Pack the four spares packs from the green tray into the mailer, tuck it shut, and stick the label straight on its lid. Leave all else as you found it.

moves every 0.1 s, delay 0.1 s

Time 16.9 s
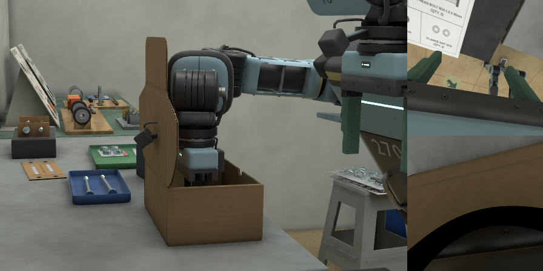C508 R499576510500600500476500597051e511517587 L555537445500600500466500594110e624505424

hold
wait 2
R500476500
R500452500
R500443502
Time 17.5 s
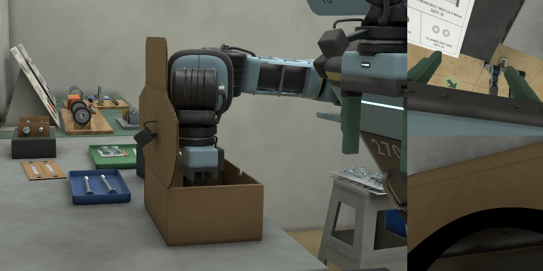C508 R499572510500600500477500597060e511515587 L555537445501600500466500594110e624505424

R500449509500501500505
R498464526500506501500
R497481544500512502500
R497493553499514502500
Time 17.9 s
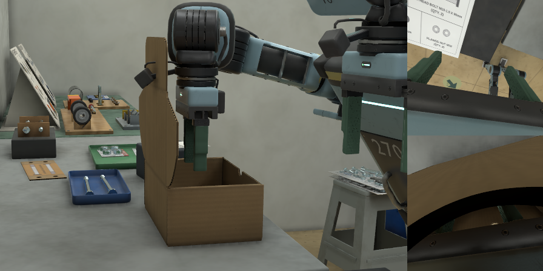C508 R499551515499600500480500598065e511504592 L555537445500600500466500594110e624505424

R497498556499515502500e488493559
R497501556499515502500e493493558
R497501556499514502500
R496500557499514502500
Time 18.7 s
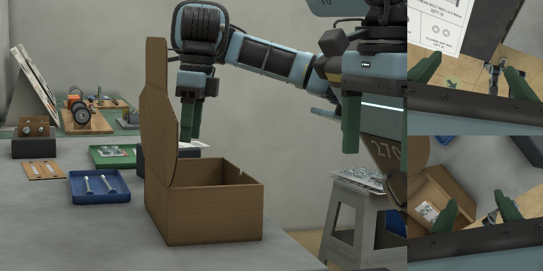C508 R496549564491600497523505597065e508502642 L555537445500600500466500594110e624505424

R480501552499514500500e515508544
R476500551499514500500e516508539
R474500550499514500500
R474500549499514500500
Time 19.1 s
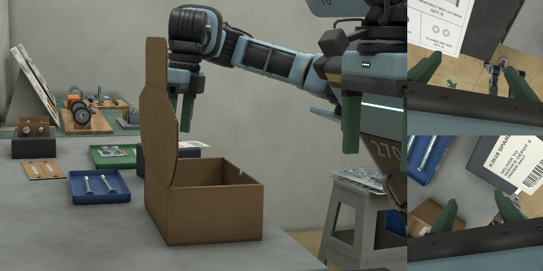C508 R487549587490599497544507590065e515505662 L555537445500600500466500594110e624505424

R473501549499514499500
R473502550500514499500
R473503549500514499500e514507520
R474505548500514499500e512506516
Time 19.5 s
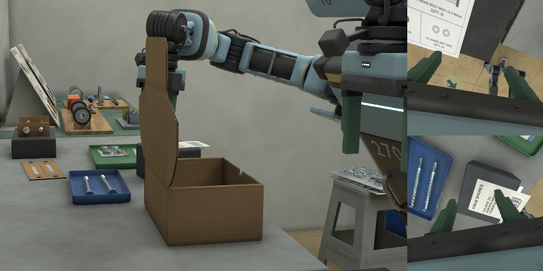C508 R476549609491600497562508578065e522510675 L555537445500600500466500594110e624505424

R474507549499514498500e511506514
R474510549499513498500e509506511
R474511548500513498500
R475511548501514498500
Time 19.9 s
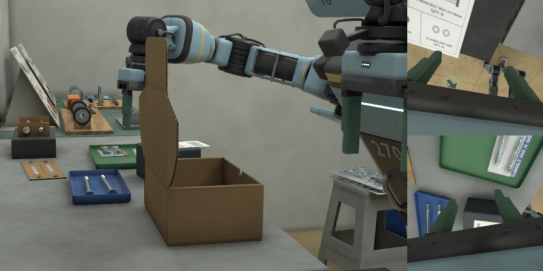C508 R464552630493600497577507563065e526513681 L555537445500600500466500594110e624505424

R475511548501514498500
R474511548500514498500
R474511547500514497500
R475511545501513497500
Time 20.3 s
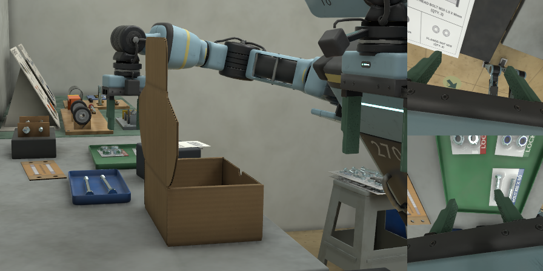C508 R453557652497600499589504545065e526515681 L555537445500600500466500594110e624506424

R477510542501512498500e486497483
R484507528501508499500
R493501510
hold
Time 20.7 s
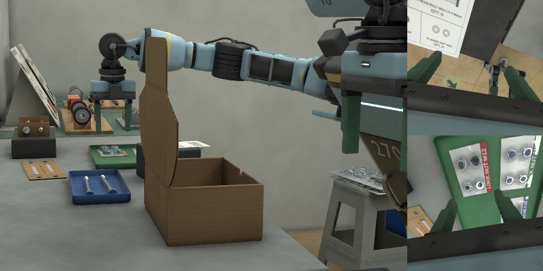C508 R444561669501600499596500529065e521515675 L555537445500600500466500594110e624505424

hold
hold
hold
R501516500500501500500
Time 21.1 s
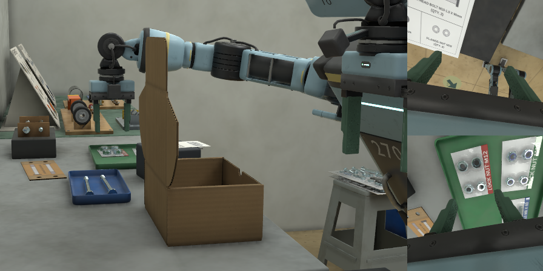C508 R444561670500600500596500530065e520515674 L555537445501600500466500594110e624505424

R502530501
R501530501500501500500
R500522500
R501514500
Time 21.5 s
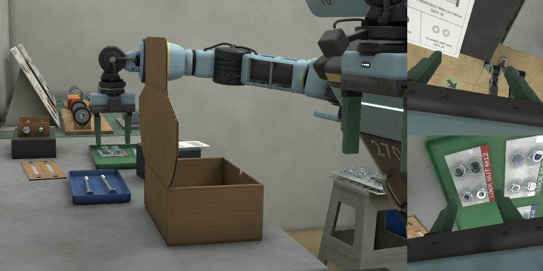C508 R444571670500600500596500528065e521519676 L555537445501600500466500594110e624505424

R501508500
R500504500
R500503499
hold
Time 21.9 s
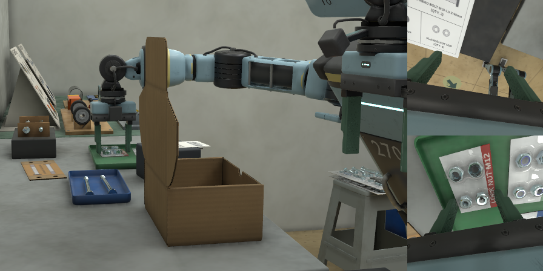C508 R444575670500600500596500528065e522520677 L555537445500600500466500594110e624505424

R500500500
R500500501500500500463
R500500500
hold
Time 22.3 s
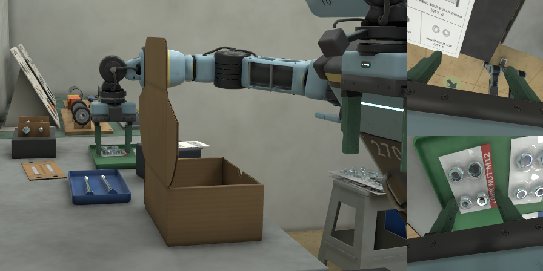C508 R444576670500600500596500528065e522520677 L555537445500600500466500594110e624505424

hold
hold
hold
hold
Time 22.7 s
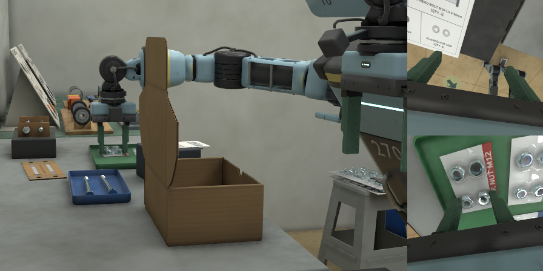C508 R444576670500600500596500528049e522520677 L555537445500600500466500594110e624505424

hold
R500477499
R503456495500499500500
R510456480500494502500
R517470466500489503500
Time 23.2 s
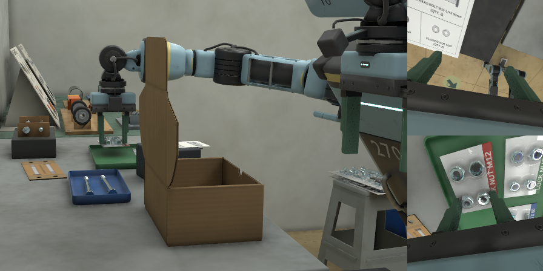C508 R445566669500600500596500529049e522517677 L555537445501600500466500594110e624505424

R522481458500486502500
R524487455499485502500e510494509
R524489453499485503500e506496506
R525489452500485503500e501497501
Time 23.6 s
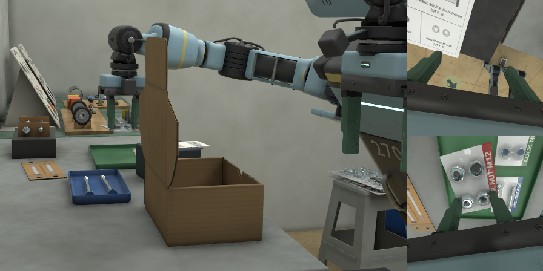C508 R454556652496600500588504547049e527514681 L555537445501600500466500594110e624505424

R525490452500484502500e500496499
R525490452500484502500
R525492452500485502500
R526494451501485501500
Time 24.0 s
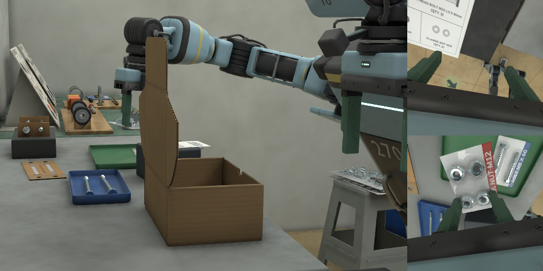C508 R463552634492600499577507564049e527513681 L555537445500600500466500594110e624505424

R525496451501485501500
R525497451501484501500e488490483
R526498452501484500500e487489480
R526499452501485500500e485490476
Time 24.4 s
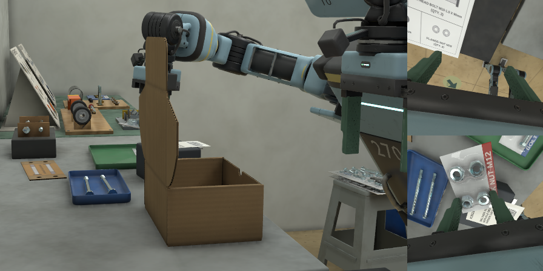C508 R474550612490599498560508580049e522510675 L555537445501600500466500594110e624505424

R525500452501485500500
R525500452501484500500
R525500452501484499500
R524500451501485499500e485490462
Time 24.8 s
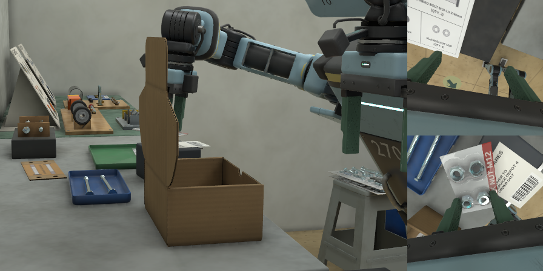C508 R487549589490599498537505593049e515506663 L555537445501600500466500594110e624505424

R521500450501485498500e486490457
R518499449502484498500e487492452
R515500448502484498500e489495450
R513499447501485498500e492497449
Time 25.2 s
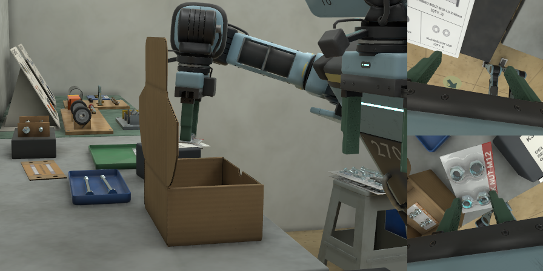C508 R495550570493600498517503599049e508502644 L555537445501600500466500594110e624505424

R512500447500485497500e495500448
R512500447501485497500e499500447
R511500447501485498500e503499446
R511500451500486498500
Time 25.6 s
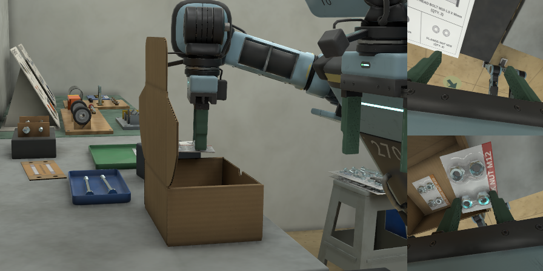C508 R501550546497600499493500600049e506502621 L555537445501600500466500594110e624505424

R507500470500491499500
hold
R499499500499500500500
hold
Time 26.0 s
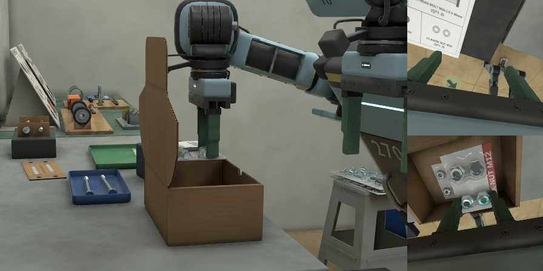C508 R504550529500600501477499597049e507502606 L555537445501600500466500594110e624505424

R500503500
R499520501
R499538501
R499546501
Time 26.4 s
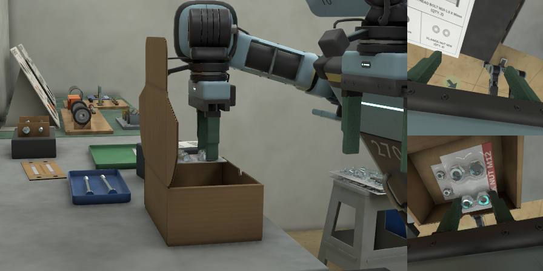C508 R504553530500600500477500597049e507504607 L555537445500600500466500594110e624505424

R499545500
R500535500
R500524500
R500513500
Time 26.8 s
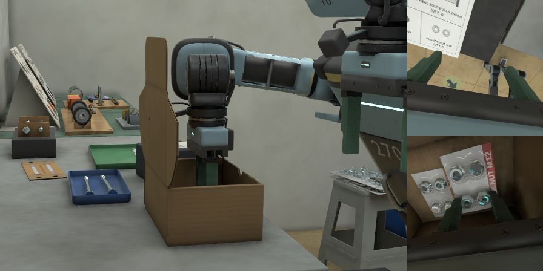C508 R504570530500600500477500597049e505514607 L555537445501600500466500594110e624505424

R500507500e500500500
R500503500
R500502500500500500514
R500502500
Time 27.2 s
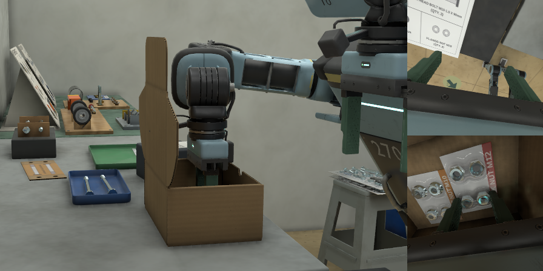C508 R504576530500600500477500597049e504515607 L555537445500600500466500594110e624505424

hold
hold
hold
hold
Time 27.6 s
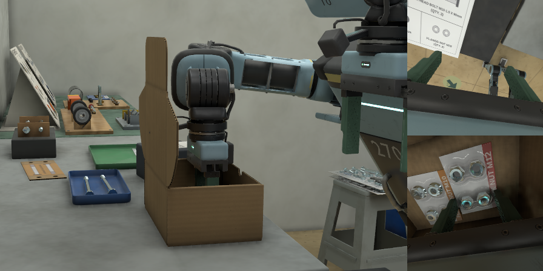C508 R504576530500600500477500597063e504515607 L555537445500600500466500594110e624505424

R500476500
R500453501
R500444502
R499447506500501500503
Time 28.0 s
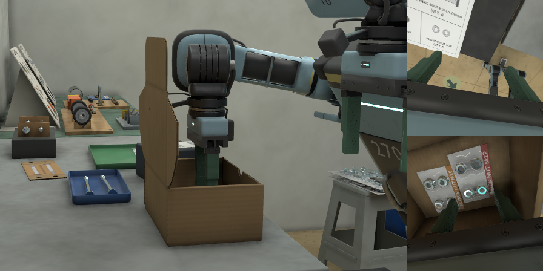C508 R504566530500600500477500597063e505510608 L555537445501600500466500594110e624505424

R496460520500507501500
R492475535499514503500e500482535
R490486545499518503500e499489545
R489493549499519503500e501493549
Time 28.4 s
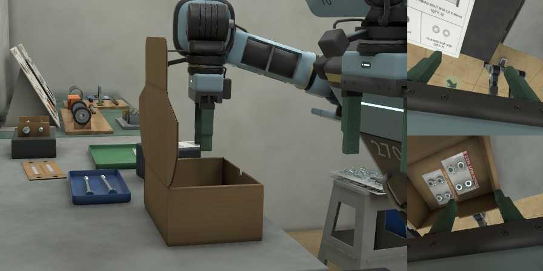C508 R502547541497600499491501600066e506501616 L555537445500600500466500594110e624505424

R489498550499518503500
R489499551498518502500
R488500551498519502500
R488500551499519502500
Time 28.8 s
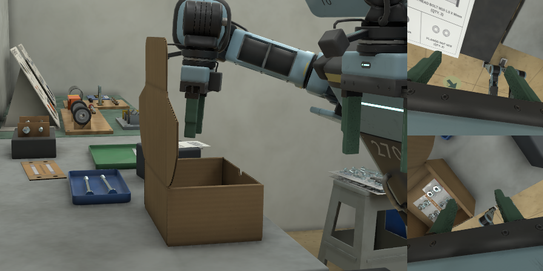C508 R498546560493600498516503599066e508500639 L555537445500600500466500594110e624505424

R487500551499519501500e514504545
R486500551498519500500e517506545
R485500550498519500500e518509542
R485501550499519499500e519510539
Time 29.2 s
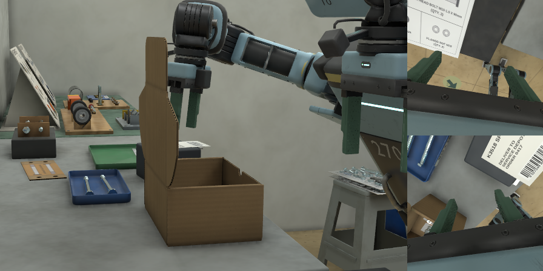C508 R491546586490599497547507588066e514503659 L555537445500600500466500594110e624505424

R485500550499519499500e520509535
R485500551499518498500
R485500551499518498500
R485501551500519498500
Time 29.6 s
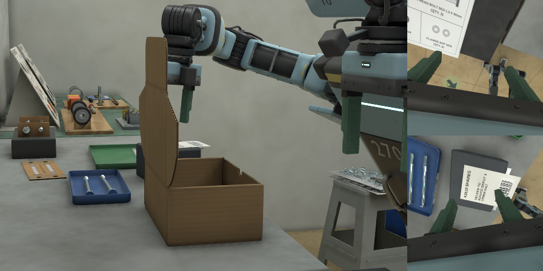C508 R486546605491600497567508573066e523508675 L555537445500600500466500594110e624505424

R486502550500519497500
R486504549500519496500
R486512548500518497500e516508516
R487522546501517497500
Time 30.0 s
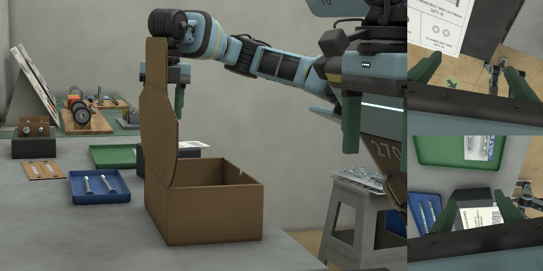C508 R478548630496600498588505548066e531513685 L555537445500600500466500594110e624505424

R488530543501516497500
R489532538501514497500
R494521523501509498500
R498507508
